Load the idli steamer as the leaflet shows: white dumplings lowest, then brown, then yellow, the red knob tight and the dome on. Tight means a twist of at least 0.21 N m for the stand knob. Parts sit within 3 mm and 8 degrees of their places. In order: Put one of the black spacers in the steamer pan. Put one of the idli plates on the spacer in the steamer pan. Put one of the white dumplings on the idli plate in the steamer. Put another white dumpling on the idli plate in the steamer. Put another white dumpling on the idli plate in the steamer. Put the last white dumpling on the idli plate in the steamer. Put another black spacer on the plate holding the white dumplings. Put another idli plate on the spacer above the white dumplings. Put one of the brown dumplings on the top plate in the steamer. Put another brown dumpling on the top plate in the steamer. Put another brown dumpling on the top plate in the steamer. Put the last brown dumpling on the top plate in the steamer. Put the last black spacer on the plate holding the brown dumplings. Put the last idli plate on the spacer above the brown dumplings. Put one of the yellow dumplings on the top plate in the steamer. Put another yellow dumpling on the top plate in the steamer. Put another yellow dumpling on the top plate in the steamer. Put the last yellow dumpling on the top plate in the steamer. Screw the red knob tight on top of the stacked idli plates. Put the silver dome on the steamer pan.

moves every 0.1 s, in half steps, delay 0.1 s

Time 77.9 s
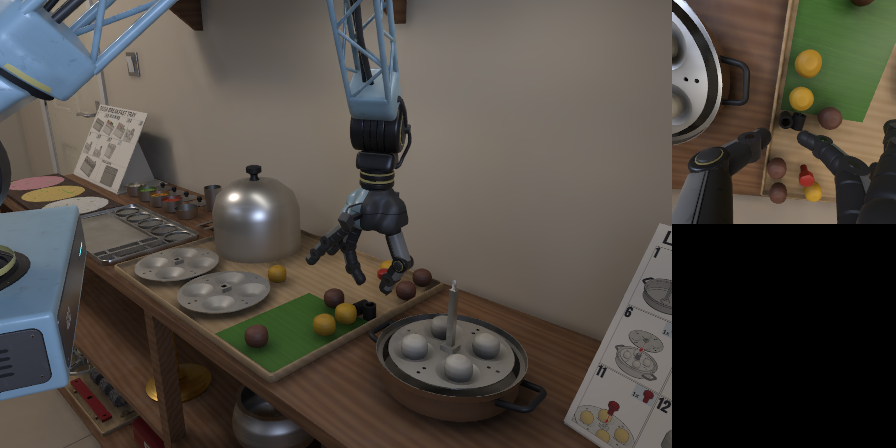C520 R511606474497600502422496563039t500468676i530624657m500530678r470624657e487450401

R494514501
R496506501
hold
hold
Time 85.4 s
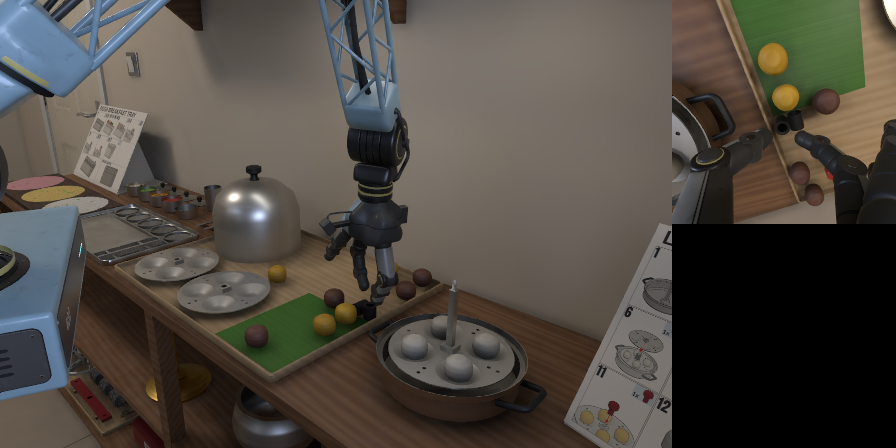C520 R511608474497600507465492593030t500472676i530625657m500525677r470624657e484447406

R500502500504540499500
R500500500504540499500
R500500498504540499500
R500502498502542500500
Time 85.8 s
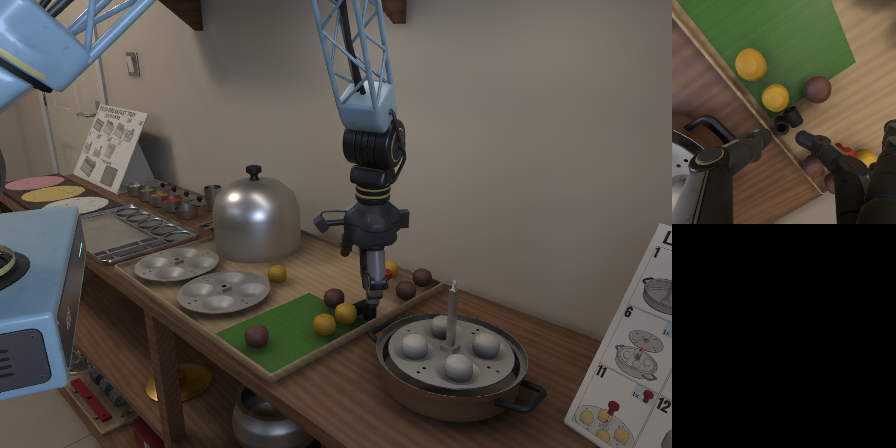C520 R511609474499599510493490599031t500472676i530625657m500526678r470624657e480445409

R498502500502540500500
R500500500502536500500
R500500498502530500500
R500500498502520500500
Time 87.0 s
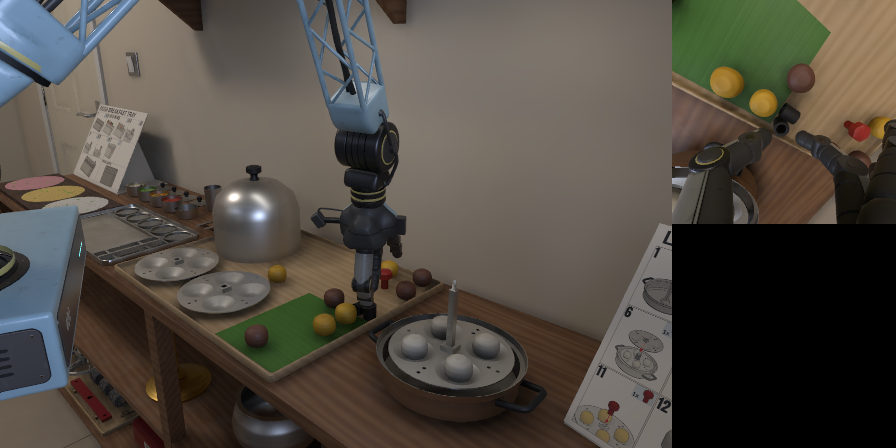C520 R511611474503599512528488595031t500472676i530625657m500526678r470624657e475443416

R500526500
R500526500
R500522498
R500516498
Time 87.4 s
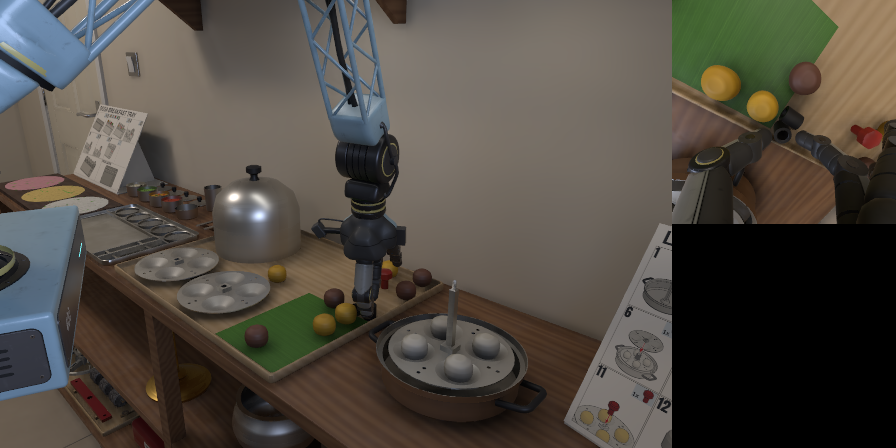C520 R511615474503599512528488595031t500472676i530625657m500526678r470624657e477446418

R500510500
hold
Rt500498501
hold
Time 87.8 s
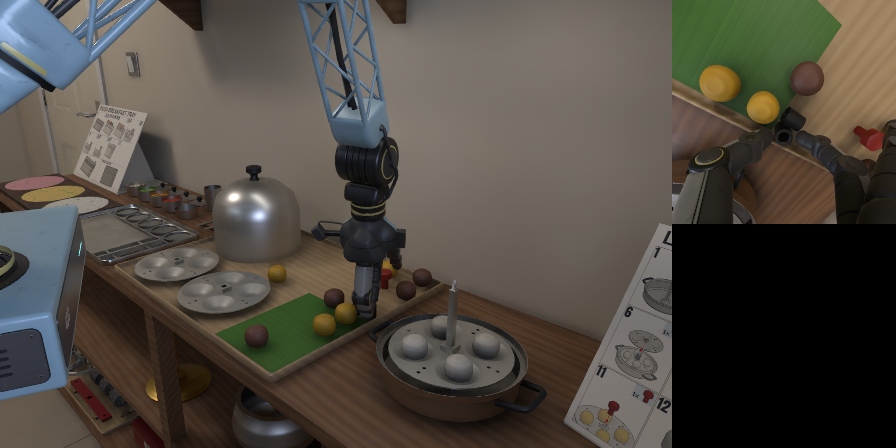C520 R511616474503599511528489595030t500473675i530625657m500526678r470624657e477446419

hold
R500494500t500499501m500499500
R500478500t500502500i500496504m500494499r500497503
R500468500502512500500t500500501i500501500m500500501r500501500
R500468498502524500500i500501499m500502501
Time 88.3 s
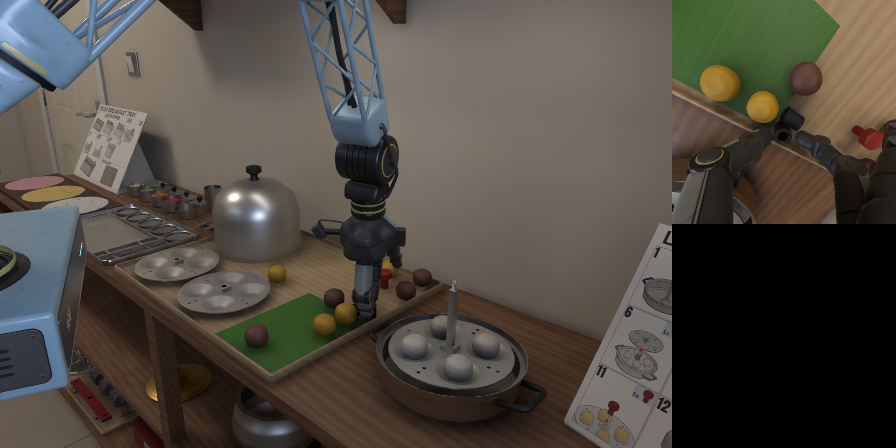C520 R511613474503599511528488595027t500473675i530623658m500523677r470623658e475444417

R500480500500534500500
R500488502500538500500
R500492502500542500500r500502498
R498492500500542500500i500503497
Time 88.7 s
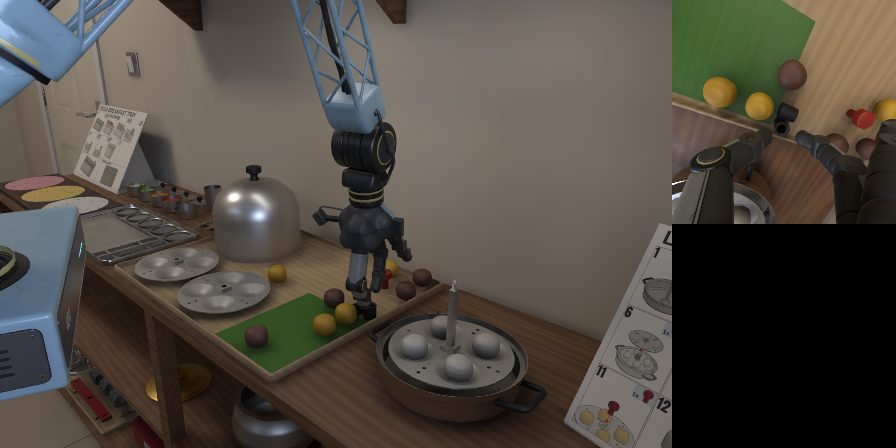C520 R511610474506599510550488586030t500472676i530622659m500526678r470623659e470441421

R500492500498542500500
R500494500498540500500
R500494502500540500500
R498494500500540500500
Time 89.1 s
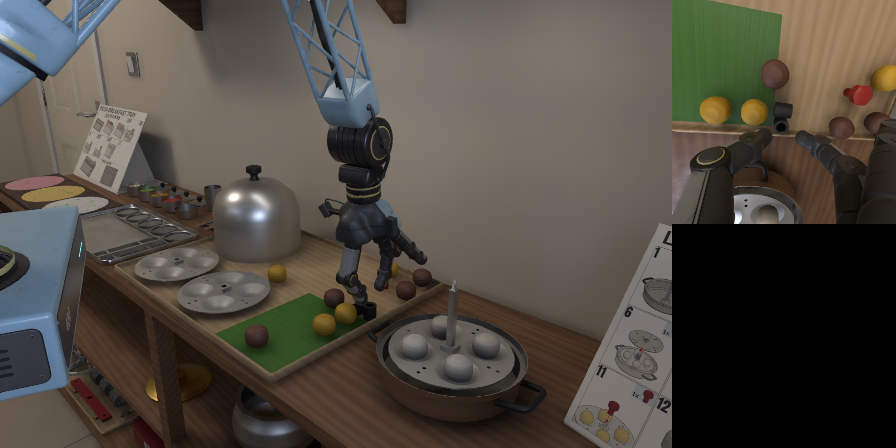C520 R511608474508599508570489570031t500472676i530622659m500526678r470623659e466440425

R498492500500542500500
R500494500498542500500
R500494500498542500500
R500494500498540500500
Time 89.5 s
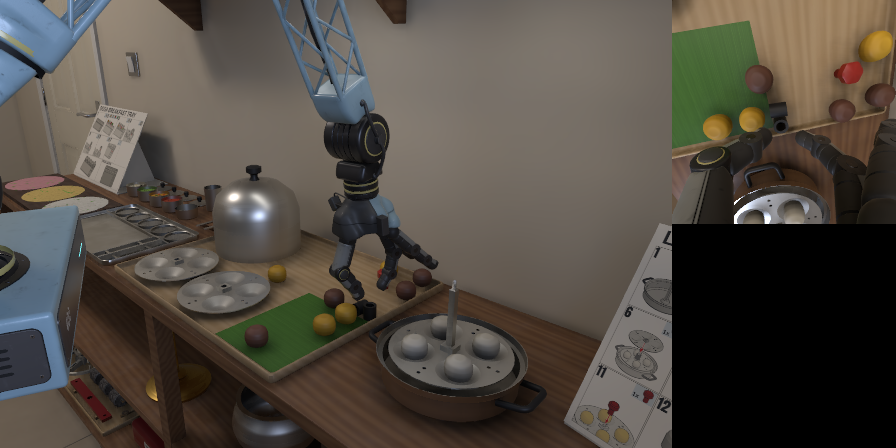C520 R511607474509599505589489544031t500472676i530622659m500526678r470623659e459439432

R500492502500540498500
R500492502500540498500
R498492500500542500500
R500494500500542500500
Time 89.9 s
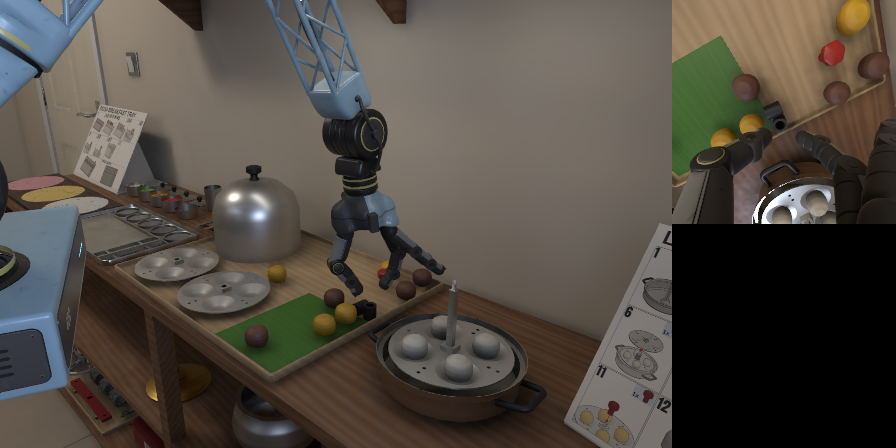C520 R511606474510599502597489520031t500472676i530622659m500526678r470623659e455438436

R500494500500540500500
R500494500498540500500
R500492500498542500500
R500494500500542500500
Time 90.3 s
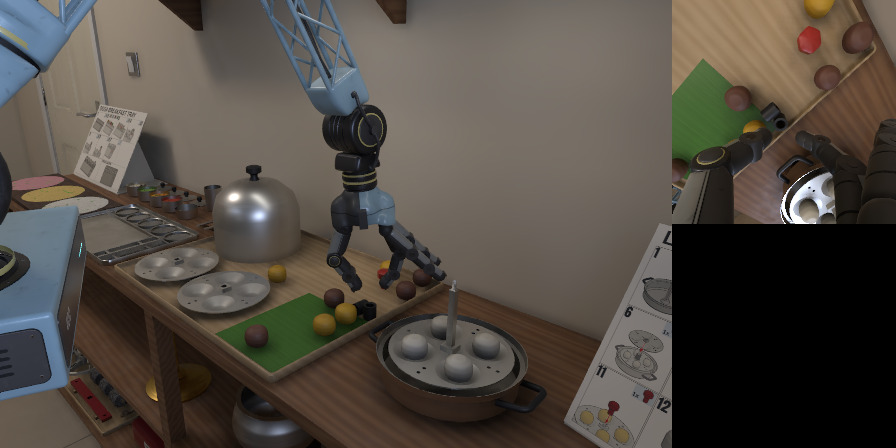C520 R511604474510600499599490488031t500472676i530622659m500526678r470623659e449439442

R500494502500540500500
R500494500500540500500
R500492500500540500500
R498494499500540500500
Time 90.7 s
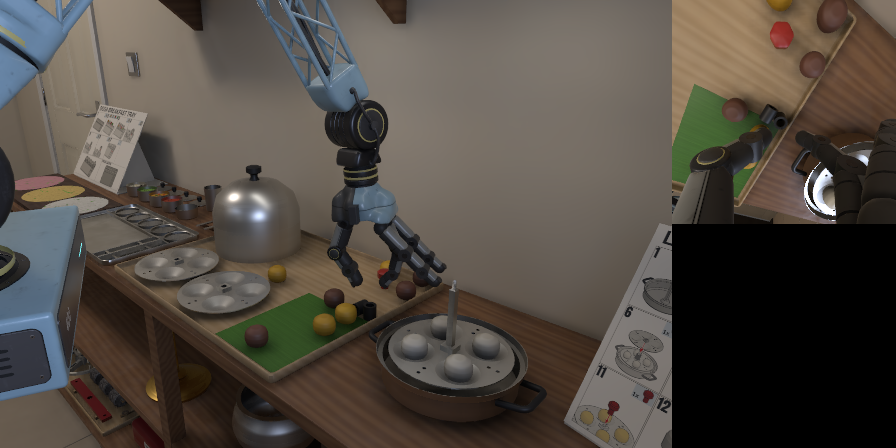C520 R511603475509600496591490460031t500472676i530622659m500526678r470623659e445439446

R500494498500542502500
R500498500500542502500
R502500500500542500500
R502504500500540500500
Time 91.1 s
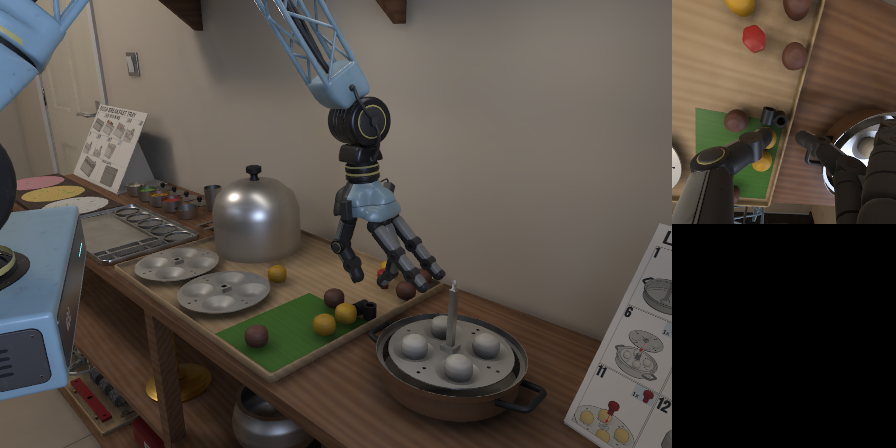C520 R511602474507600494575491435031t500472676i530622659m500526678r470623659e443441449

R500504502500540500500
R500506500500540500500
R498506500500540500500
R500506500500542500500
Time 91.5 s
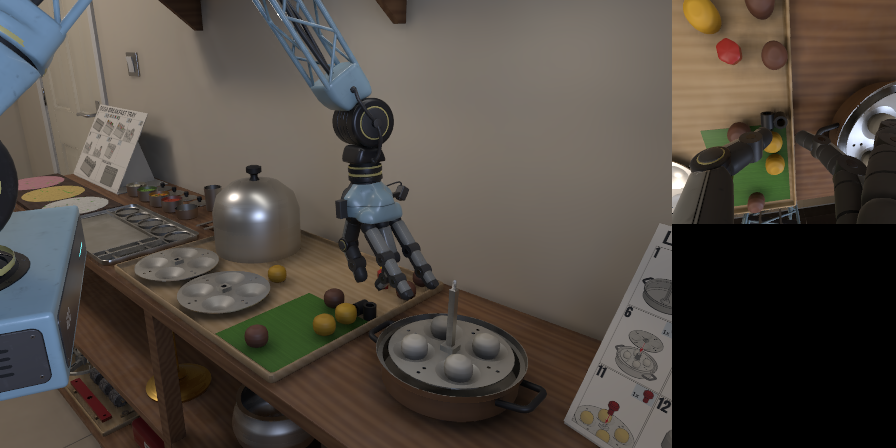C520 R511603474505600493554491416031t500472676i530622659m500526678r470623659e441443454

R502506500500542500500
R502508500500540500500
R500508500500540500500
R500506500502540500500
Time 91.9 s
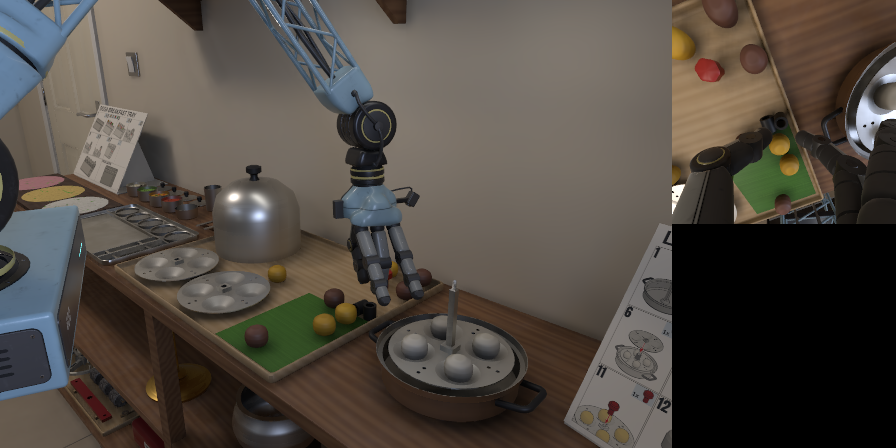C520 R511605474502600492528492404031t500472676i530622659m500526678r470623659e440446458

R500506500502542500500
R501506498500542500500
R500506500500542500500
R500506500500540500500
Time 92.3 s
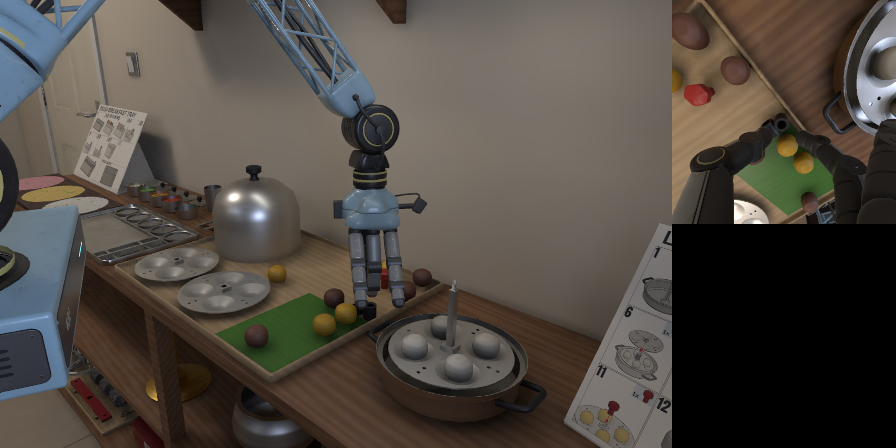C520 R511606474500600492498492400031t500472676i530622659m500526678r470623659e438449461

R500506500502540500500
R501506498502540500500
R500506500500540500500
R500506500500540500500
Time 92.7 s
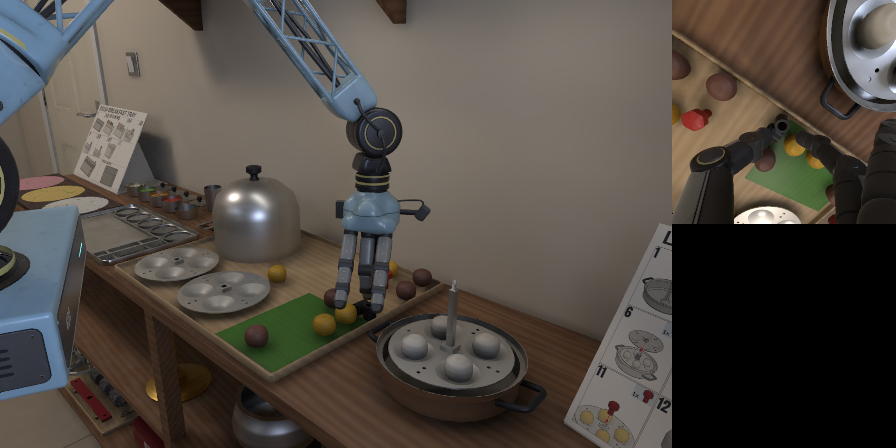C520 R511607474498600493474493404031t500472676i530622659m500526678r470623659e438451463

R500506500500536500500
R502506500500530500500
R500512498500516500500
R500518500500506500500
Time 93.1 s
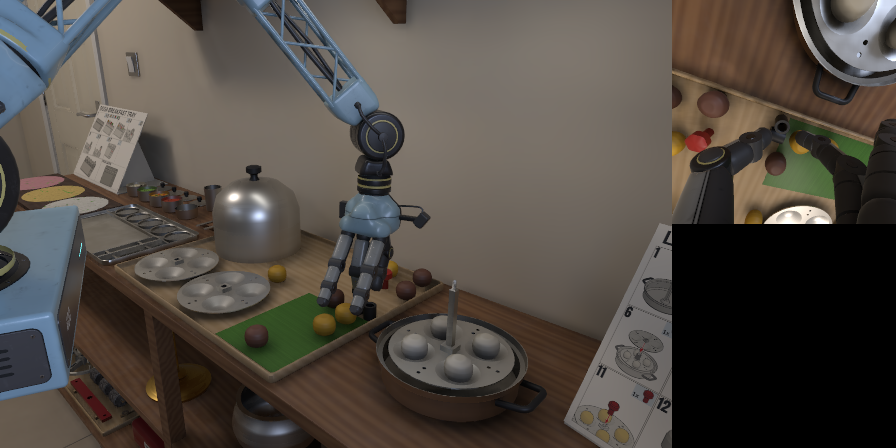C520 R511608474496600494450493413031t500472676i530622659m500526678r470623659e437453465

R500514498
hold
hold
R500510500
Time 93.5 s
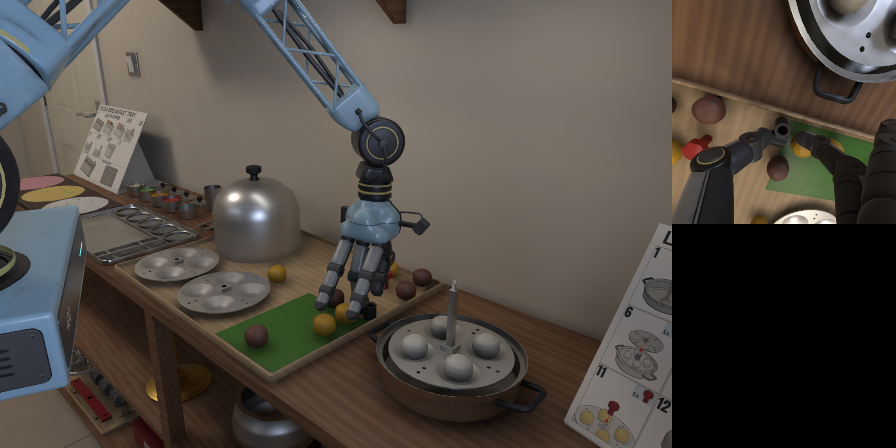C520 R511611474496600494448493415031t500472676i530622659m500526678r470623659e438455466

R502520500
R502528500
R500528500502500500500
R498522500
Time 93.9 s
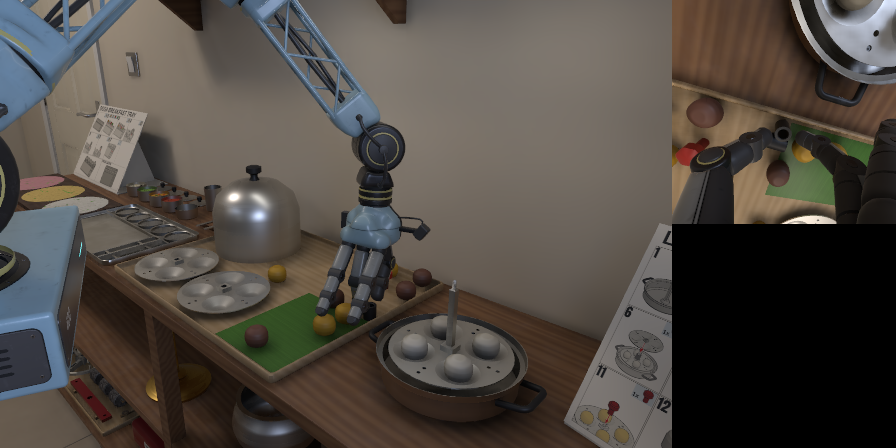C520 R511615474496600494448493415031t500472676i530622659m500526678r470623659e440458468

R500514500
hold
hold
hold
